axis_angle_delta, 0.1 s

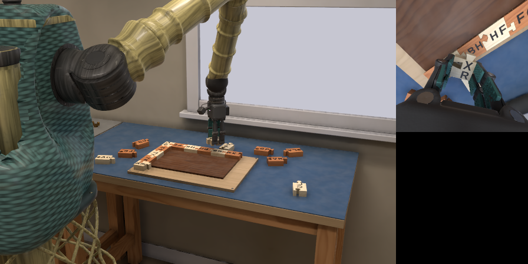R 748 -315 86, 0 1 -100, 84 55 1, 43. Base. Camera -841 -752 678, 90 29 -33, 30 -95 -1

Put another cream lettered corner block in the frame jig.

position: -1.2 -5.9 0.0; rotation: -0.03 0.03 -1.00 17.0; gripper: 3.3
base: 0.0 0.0 0.0
